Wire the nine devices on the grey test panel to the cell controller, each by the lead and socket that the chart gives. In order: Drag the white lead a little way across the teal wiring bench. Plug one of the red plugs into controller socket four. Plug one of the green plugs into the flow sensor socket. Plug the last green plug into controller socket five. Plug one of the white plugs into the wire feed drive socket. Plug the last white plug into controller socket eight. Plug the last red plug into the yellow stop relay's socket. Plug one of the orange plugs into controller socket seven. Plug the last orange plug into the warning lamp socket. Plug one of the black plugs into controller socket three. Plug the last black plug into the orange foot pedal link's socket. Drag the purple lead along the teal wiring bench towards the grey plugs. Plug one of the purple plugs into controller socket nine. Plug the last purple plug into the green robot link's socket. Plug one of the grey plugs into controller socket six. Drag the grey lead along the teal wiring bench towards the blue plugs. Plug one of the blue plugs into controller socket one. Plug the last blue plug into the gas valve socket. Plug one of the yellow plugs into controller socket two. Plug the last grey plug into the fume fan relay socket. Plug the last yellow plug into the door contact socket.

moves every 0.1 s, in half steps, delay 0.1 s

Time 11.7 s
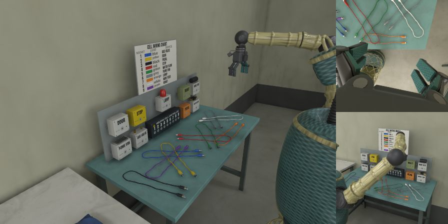C523 R615586601500600501581500559112e729542561

hold
B504500505
B513500519
R493502502 B525501537
B535502552
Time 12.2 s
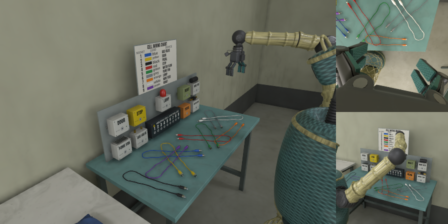C523 R602586601499600501577500563112e717542569

R489504501 B540502559
B541502560
B538502556
B531501545
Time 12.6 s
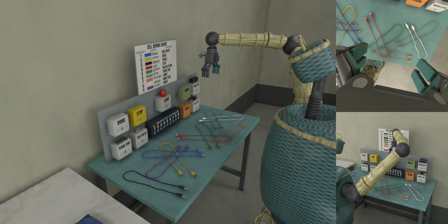C523 R565586601500600501567500575112e688542585

R503498499 B520501527
hold
R511494497
hold
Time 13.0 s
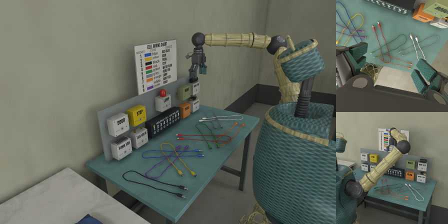C523 R549586599500600501561499579112e668542593

hold
hold
hold
hold
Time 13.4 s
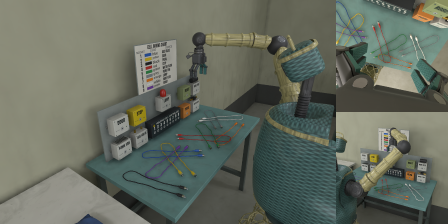C523 R549586599500600501561500579112e669542593

R498498499
R498490499e500490500
R501480498e500480500
R501472498e500472500
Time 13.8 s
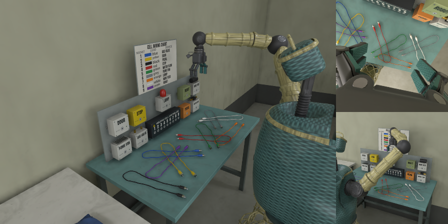C523 R549584599500600501561500579112e669541593

R500466500e500466500
R500458500e500460500
R501452498e499456497
R499450497e499456497
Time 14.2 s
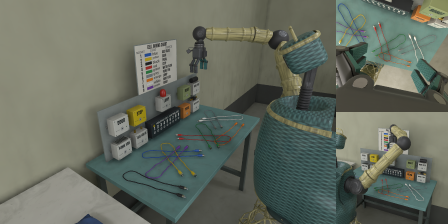C523 R549576599500600501561500579112e669534593

R498452499e498456499
R500454500e500456500
R501458498e500458500
R501458498e500458500
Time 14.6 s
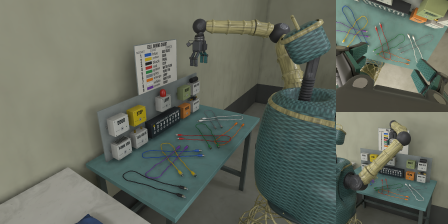C523 R549566599500600501561500579112e669524592

R498460499e500458500
R498458499e500458500
R501456498e500458500
R501458498e500458500
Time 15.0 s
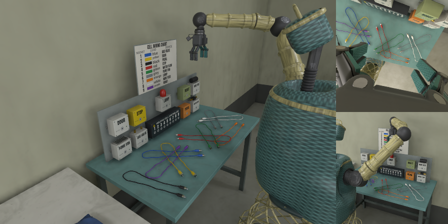C523 R549557599500600501561500579112e669515592

R501462498e500458500
R498458499e500458500
R498456499e500458500
R501456498e500458500
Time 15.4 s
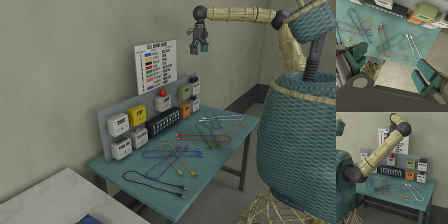C523 R549547599500600501561500579112e669504592

R501460498e500458500
R500458500e500458500
R498458499e500460500
R499460497e500460500
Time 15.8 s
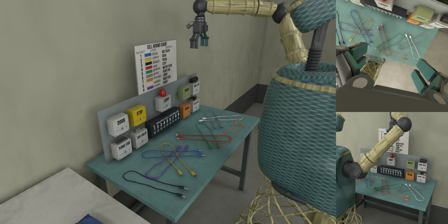C523 R549539599500600501561500579112e669497592

R501460498e500460500
R500458500e500460500
R500458500e500460500
R499462497e500460500
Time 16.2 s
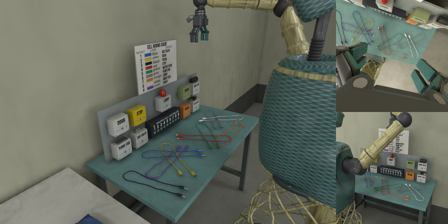C523 R549530599500600501561500579112e669488592

R499460497e500460500
R500460500e500460500
R500458500e500460500
R501460498e500460500
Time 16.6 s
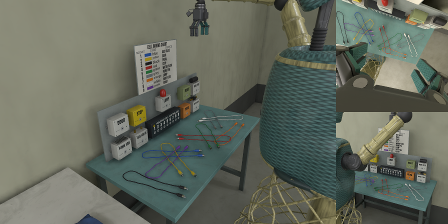C523 R549522599500600501561500579112e669480592

R499460497e500460500
R499464497e499462502
R500472500e501464504
R500480500e501474504
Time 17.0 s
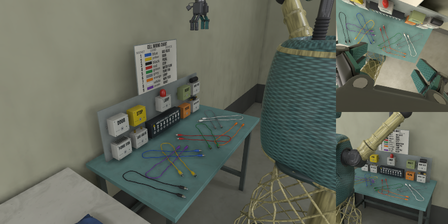C523 R549514599500600501561500579112e669471592

R500488500e499486502
hold
hold
R504506501500498500500
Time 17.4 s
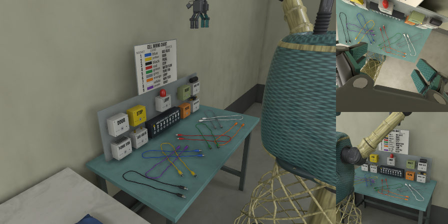C523 R549512599500600501561500579112e669467593

R511516504500494500495
R522536510499486497500
R533554515497480497494
R545574524497474497500e540548539
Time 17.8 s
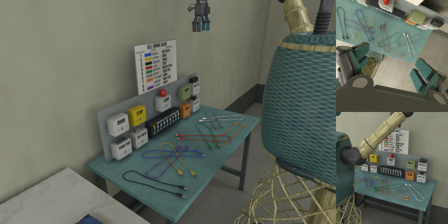C523 R554519602501600500554500584102e673471596

R554588529497468497494e549558544
R561600531497464495500e551564543
R563604532497462495493e550566540
R561604531498462493500e551568536
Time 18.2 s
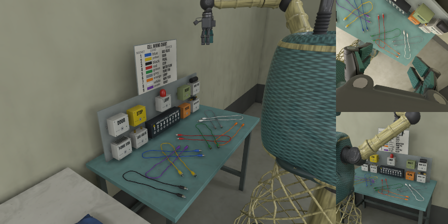C523 R566541609504600499530500595089e684485606

R561602531500464494494e551566532
R563606532500464494500e549568529
R563606532499462496494e551568525
R563606532500462494500e547568522
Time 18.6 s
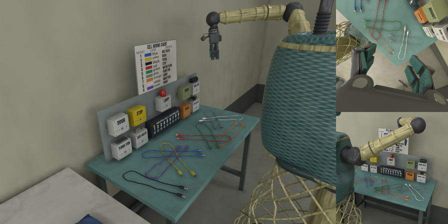C523 R580564616509600500502500600077e695500612

R564604530500462494494e547566518
R561604531500462494500e548566514
R561604531502462494494e547566512
R561604531504464495500e548568508
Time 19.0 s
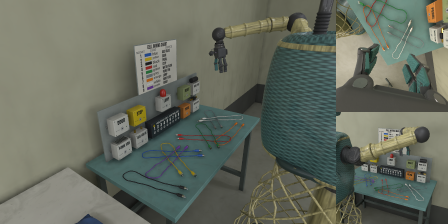C523 R594587624513599503474500596064e705515616

R563604532504464495494e549566504
R563606532502462494500e548568501
R561602531504462495494e549566498
R561604531504462495500e553570494
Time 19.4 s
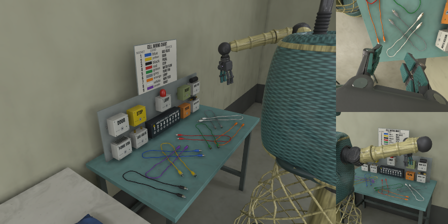C523 R606607630515599508451500587055e713526616

R563604532504462495494
R563604532506462496500
R561604533505462497494
R561606531505462497500
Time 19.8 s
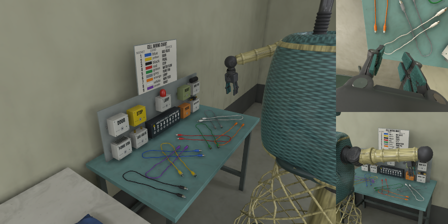C523 R619630638515598515428500570043e724540614

R561604531507464498497
R563602534507464498500
R566600537507466498497
R568594537507468498500
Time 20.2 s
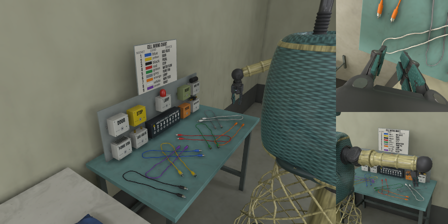C523 R633653645512597522412500547034e735555609

R568584536504472499500
R561566533504478499500
R550550527504484499500
R533530520504490499500
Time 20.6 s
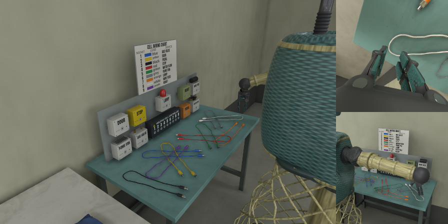C523 R647670653509596527404500529033e747570601

R518516510
R508504503
R501500498
hold
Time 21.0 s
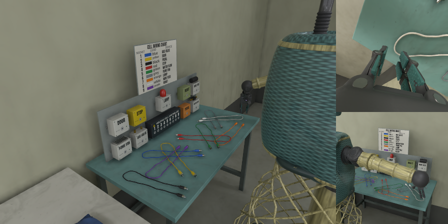C523 R651674655508596528404500526033e750574597

hold
hold
R499498497
R497498497
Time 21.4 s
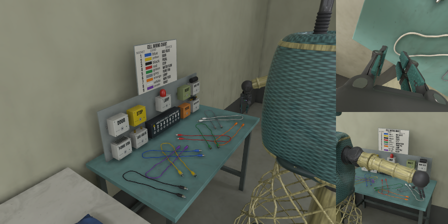C523 R651674655508596528404500527033e750574598

R494498498
R496498499
hold
hold
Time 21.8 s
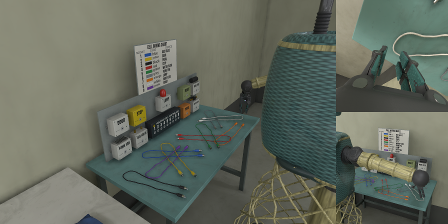C523 R650673655508595529404500527033e749573598

hold
R502504501500502500497
R502508501500506500492
R502512501500514500500
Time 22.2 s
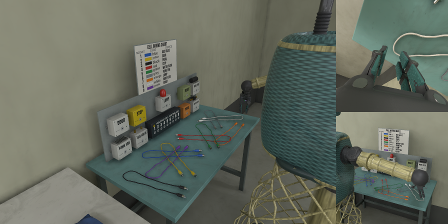C523 R650674655508595528404500528033e749573598

R500514500500520500487
R498518499500524500500
R501520498500524500485
R501526496500520500500
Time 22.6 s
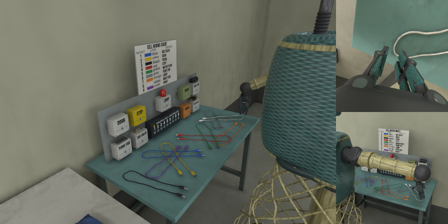C523 R650678655512596527409500542019e744566603

R501534496500514500500
R499528497500508500500
R497520497
hold
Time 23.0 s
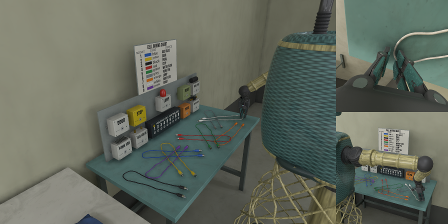C523 R651685655515596526413500550018e731554612

R501500498
R501502498500500500481
R498502499
R500500500
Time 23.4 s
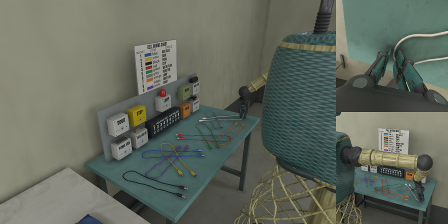C523 R650685655515596526413500550004e730554612

hold
hold
hold
hold
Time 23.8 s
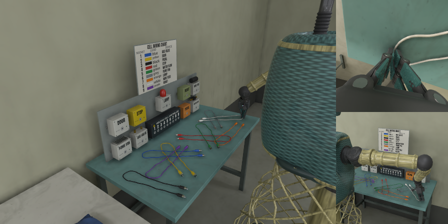C523 R651685655514596526413500550004e731554612

hold
R500488500
R500474500
R501454498
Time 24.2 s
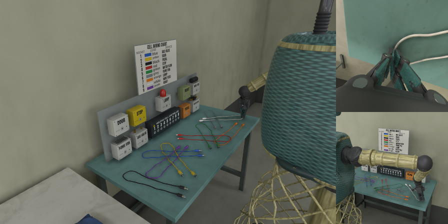C523 R651683655514596525413500550004e735556610

R504436499e578586444
R512420502e577592435
R521408505e565576438
R526400504e553564442
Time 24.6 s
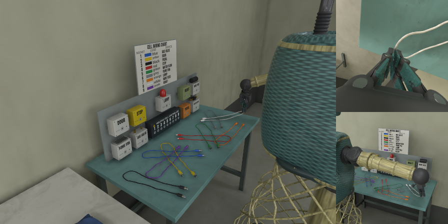C523 R653667656514596525413499550003e751575596

R528400503e539550452
R524400504e527536465
R520398504
R511398504
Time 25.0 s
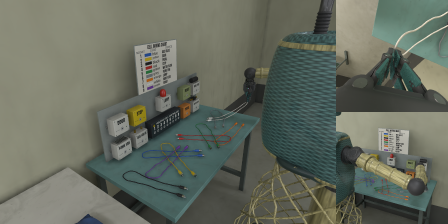C523 R659646657514596525413499550003e758584587

R501396503
R491396503e492492512
R482398502
R473400504
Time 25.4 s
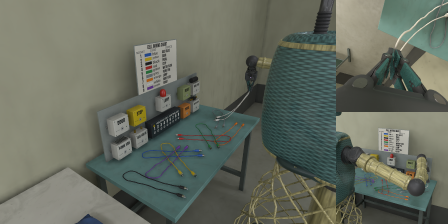C523 R659626658514596525414499550003e758584588

R469400504501498498500
R467402504
R467402504
R466402506
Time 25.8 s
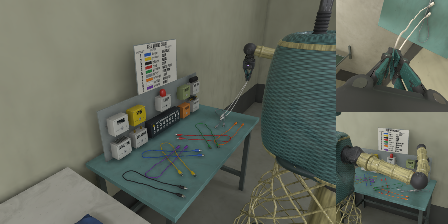C523 R653605658514596526413500549003e753576595

R466406506
R471414505
R476424502
R482444502
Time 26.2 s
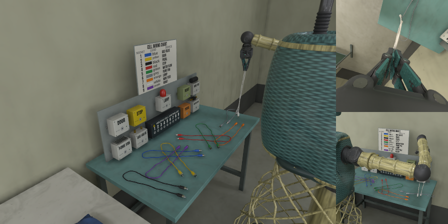C523 R646586659514596526413500550003e746565602

R489466503
R497486503
hold
R500500500
